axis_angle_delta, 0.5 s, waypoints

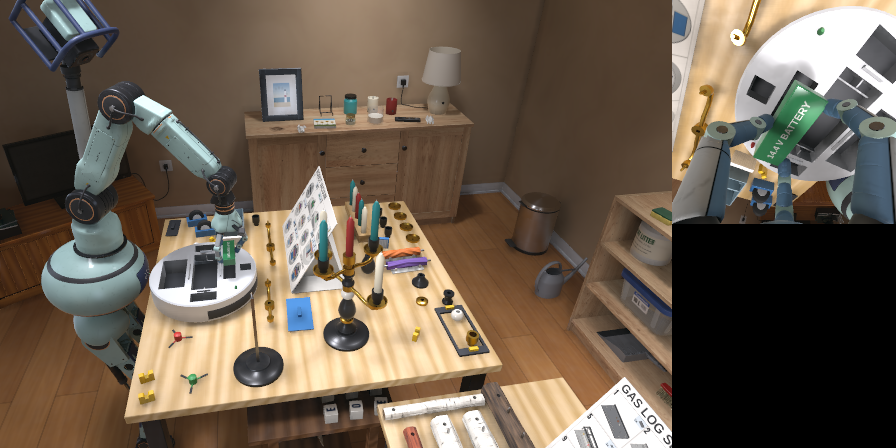R 412 -139 147, -1 1 -100, -100 0 1, 73, tips 0 -21 146, 49 27 146, -48 29 146. Base. Camera 499 -1490 1080, 16 83 -53, 98 -18 2

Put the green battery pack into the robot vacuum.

position: -0.4 -0.9 -3.1; rotation: 0.05 -0.37 -0.93 0.4; gripper: 5.8; thumb: 0.0 1.5 -0.6; index: -0.8 -1.2 -0.1; middle: 0.3 -0.9 0.0
base: 0.0 0.0 0.0
